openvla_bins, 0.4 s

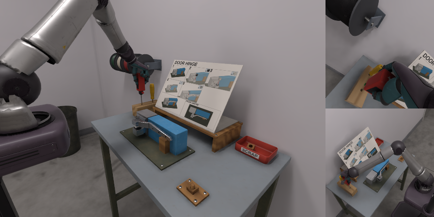R -134 -161 994, 1 94 35, 80 -21 56, 36, tips 15 20 124, 23 71 125, 6 71 125, -10 42 56, -22 42 51. Base. Camera 416, -1 -94 -35

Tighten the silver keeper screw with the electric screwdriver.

112 98 91 128 128 128 56 128 128 128 128 128 128 128 128 128 127 129 128 128 128 128 128 128 128
